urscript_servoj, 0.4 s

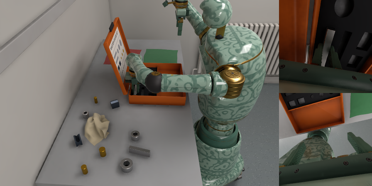R joints 140 47 -69 123 -96 143 -145, 294 -188 366, 0 0 -100, 0 -100 0, 110. L joints 103 4 -99 75 -118 97 -49, 536 -22 44, 0 0 -100, -100 0 0, 16. Torso joints 225. Base. Camera 413 1018 861, 8 -78 -62, -100 -8 -2
servoj([2.4475, 0.8128, -1.2073, 2.1497, -1.6695, 2.5043, -2.5306]) # right
rq_move(0) # right
servoj([1.7965, 0.0761, -1.7307, 1.3161, -2.0530, 1.6999, -0.8548]) # left
rq_move(218) # left
set_torso([0.225])
set_base([0.000, 0.000, 0.0000])

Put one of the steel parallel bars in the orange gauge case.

servoj([1.7943, 0.0766, -1.7312, 1.3167, -2.0536, 1.6983, -0.8536]) # left
rq_move(184) # left
